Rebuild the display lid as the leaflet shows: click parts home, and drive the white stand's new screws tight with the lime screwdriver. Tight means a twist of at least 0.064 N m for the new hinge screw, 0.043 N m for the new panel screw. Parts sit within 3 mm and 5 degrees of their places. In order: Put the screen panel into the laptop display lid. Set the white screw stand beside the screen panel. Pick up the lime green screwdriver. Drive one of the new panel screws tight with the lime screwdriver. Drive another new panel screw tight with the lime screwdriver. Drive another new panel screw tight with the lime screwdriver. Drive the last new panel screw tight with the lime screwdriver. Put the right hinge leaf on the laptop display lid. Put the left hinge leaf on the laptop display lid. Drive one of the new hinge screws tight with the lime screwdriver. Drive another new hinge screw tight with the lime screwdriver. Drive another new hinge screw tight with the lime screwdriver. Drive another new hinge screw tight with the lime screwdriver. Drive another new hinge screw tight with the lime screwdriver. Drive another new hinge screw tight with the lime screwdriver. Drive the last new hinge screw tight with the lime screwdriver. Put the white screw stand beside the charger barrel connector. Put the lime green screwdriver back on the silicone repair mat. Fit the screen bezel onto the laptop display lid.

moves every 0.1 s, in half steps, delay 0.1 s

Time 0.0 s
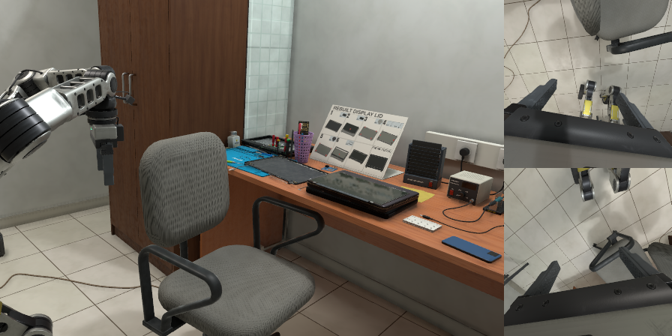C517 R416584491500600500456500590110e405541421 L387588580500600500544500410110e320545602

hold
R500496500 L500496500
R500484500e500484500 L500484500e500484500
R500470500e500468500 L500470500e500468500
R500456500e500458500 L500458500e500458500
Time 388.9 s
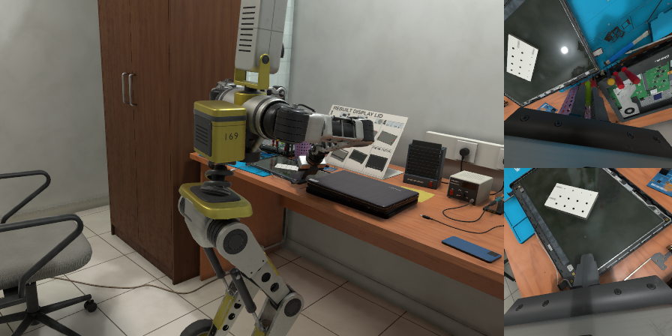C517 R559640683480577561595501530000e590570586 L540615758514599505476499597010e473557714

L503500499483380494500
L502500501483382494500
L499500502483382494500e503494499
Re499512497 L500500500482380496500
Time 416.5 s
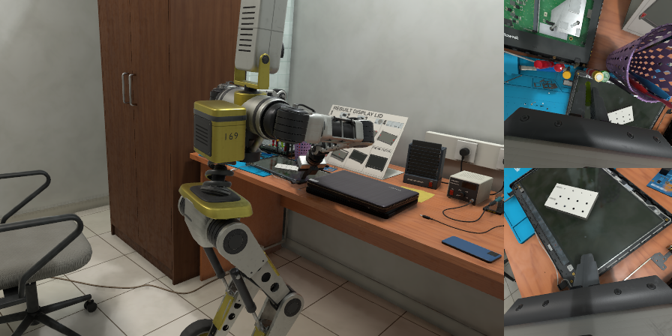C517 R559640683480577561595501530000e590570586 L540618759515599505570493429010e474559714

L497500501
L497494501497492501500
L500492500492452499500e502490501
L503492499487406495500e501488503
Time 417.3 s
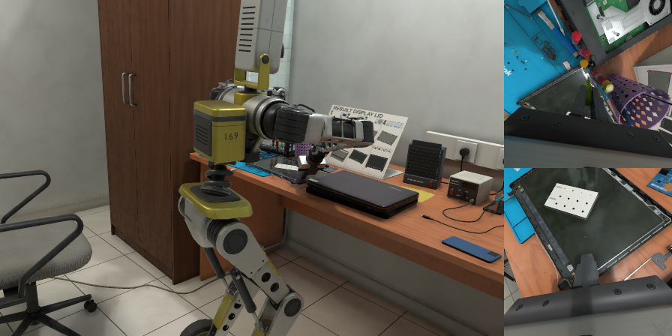C517 R559640683480577561595501530000e590570586 L540615759514599505596485524010e474558714

L500498500483380494500
L500500500483382494500
L500500500483382494500
L500500500483380494500e497494501
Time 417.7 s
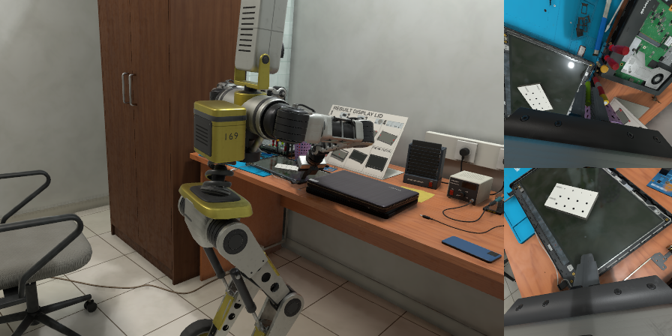C517 R559640683480577561595501530000e590570586 L540615759514599505541489591010e473558714

L500500500483380494500
L501500498483380494500
L501502498483380494500
L502500501483382494500
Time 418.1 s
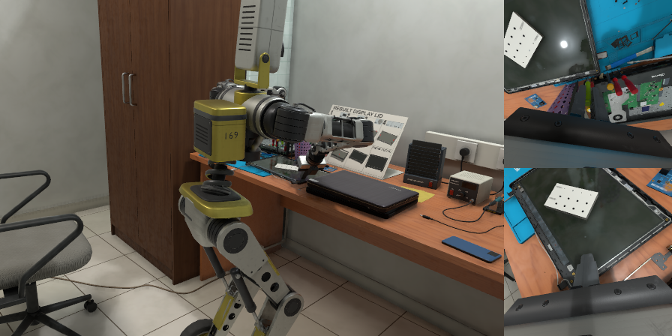C517 R559640683480577561595501530000e589570586 L540615758514599505454502589010e473557714

L502500501483382494500
L500500500481380493500
Re500504500 L500500500483380494500e502494501
L500500500482380496500
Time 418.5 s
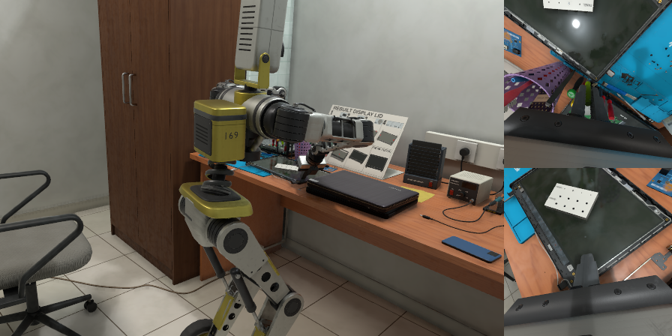C517 R559640683480577561595501530000e589570586 L540615758514599505403513520010e473557714

L502500501483382494500
L502502501483382494500
L502500501483380494500
L502500501481380493500
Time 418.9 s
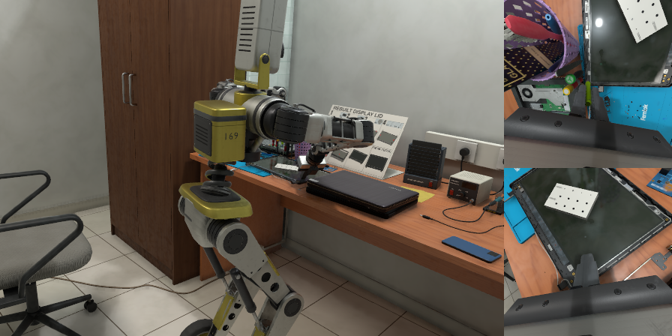C517 R559640683480577561595501530000e590570586 L540615758514599505425514436010e474557714

Re500500500 L499500502481382493500e502494501
L499500502482382496500
L501500503482380496500
L500502500483388494500
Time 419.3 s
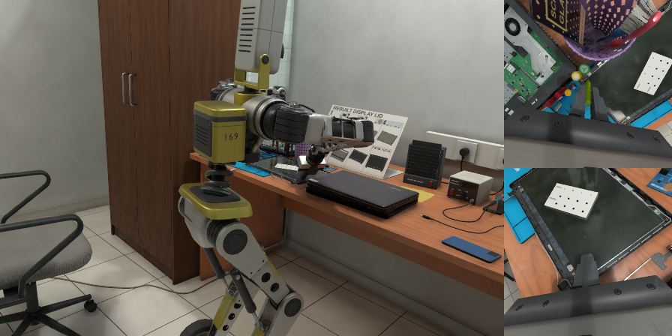C517 R559640683480577561595501530000e590570586 L540615759514599505503504400010e474556714

L498500499491430497500
L500500500496474499500
hold
hold
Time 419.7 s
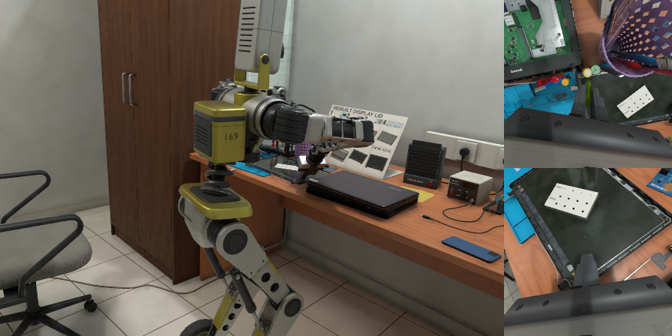C517 R559640683480577561595501530000e590570586 L540615759515599505534499406010e474557714

hold
L502500501501500504500
L504498499499500508500
L506498500499502508500
L504500499499502508500
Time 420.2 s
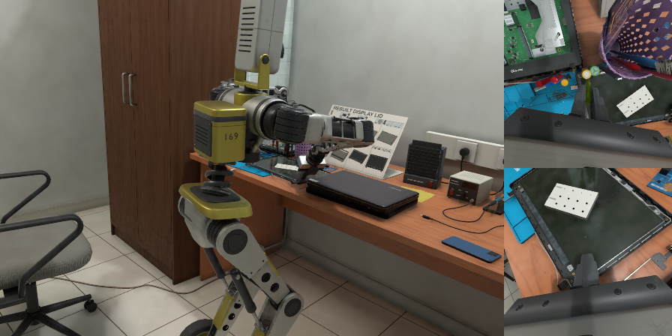C517 R559640683480577561595501530000e590570586 L541615758510599504534500406010e477556714

L503500499
hold
hold
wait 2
L499508502
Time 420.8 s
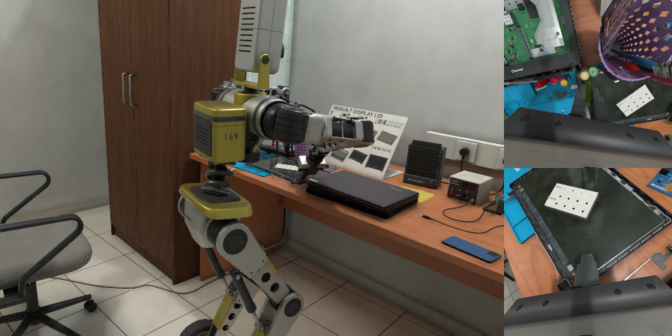C517 R559640683480577561595501530000e590570586 L541614758508600504533501406010e479556714

L499514504
L499514502
L500512500
L500510500
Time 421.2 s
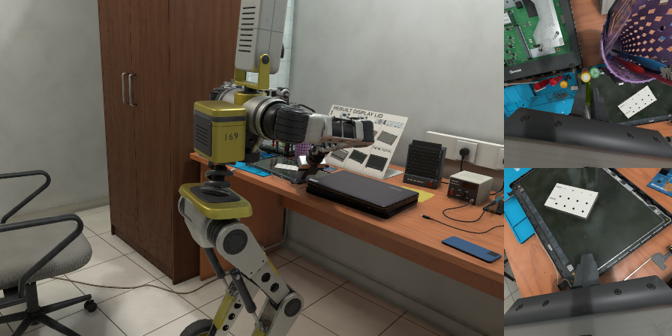C517 R559640683480577561595501530000e590570586 L541617759508600504533501406010e479557714

L499508502
hold
hold
hold
L500504500505548504500
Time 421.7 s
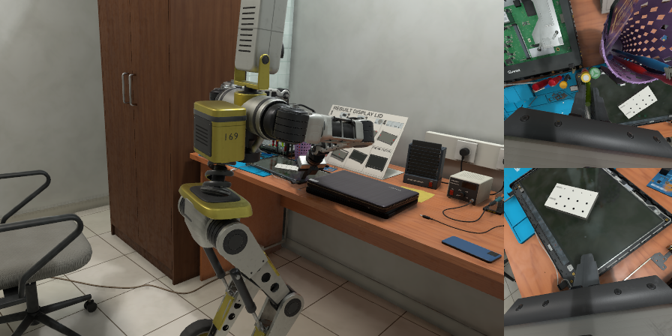C517 R559640683480577561595501530000e590570586 L541617759508600504534501406010e479557714

L500506500509598505500
L500506500509620505500
L500506500509622505500
L500506500511622506500e499498502
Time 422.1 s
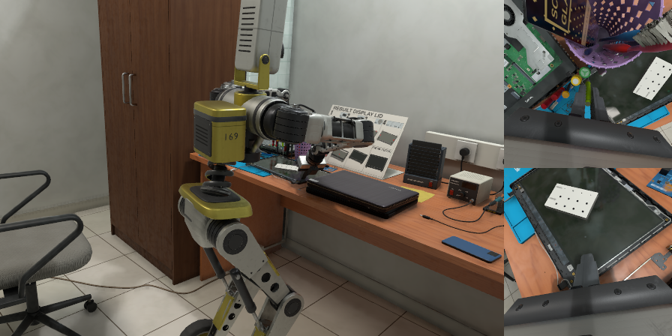C517 R559640683480577561595501530000e590570586 L541617758508600504466506406010e479558714

L500506500511620506500
L498506499509620505500
L498506499509622505500
L498506499509622505500
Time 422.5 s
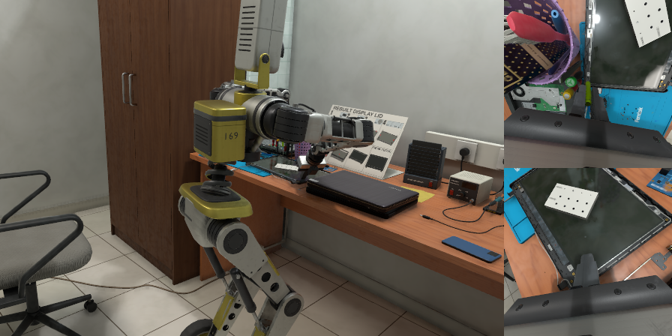C517 R559640683480577561595501530000e589570586 L541617758508600504406509468010e479558714

L497506501509622505500
L497506501509622505500
Re500500500 L497506501511622506500e502496501
L497506501511622506500
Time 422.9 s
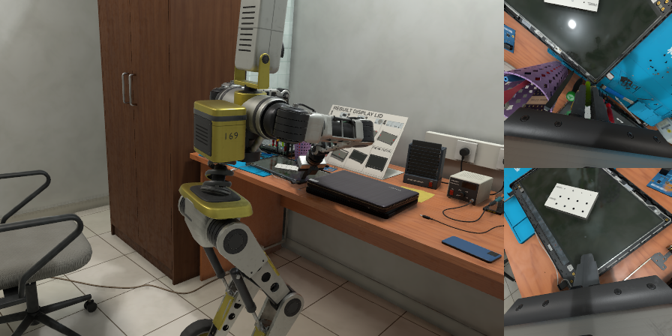C517 R559640683480577561595501530000e589570586 L541617758509600504416505554010e478558714

L497506501510620508500
L497506501510620508500
L497506501511622506500
L497506501509622505500
